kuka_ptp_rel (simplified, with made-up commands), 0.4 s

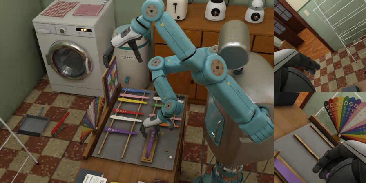R joints 79 24 -100 121 32 -102 115, 425 -76 88, 4 -1 -100, 96 -28 4, 28, tips 15 25 125, 24 68 126, 7 68 125. L joints 142 -14 -48 11 51 -105 22, 534 51 636, 0 0 -100, -100 0 0, 96, tips 15 12 123, 21 -106 124, 4 -106 125. Torso joints 313. Base. Camera 574 944 1225, -7 -77 -63, -99 12 -4

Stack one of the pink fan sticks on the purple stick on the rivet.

R: PTP_REL {A1 6.01, A2 22.16, A3 -6.58, A4 12.28, A5 -5.36, A6 26.71, A7 -23.62}
R: GRIP(28.5)
L: PTP_REL {A1 -0.03, A2 0.07, A3 0.08, A4 -0.12, A5 -0.08, A6 0.06, A7 -0.14}
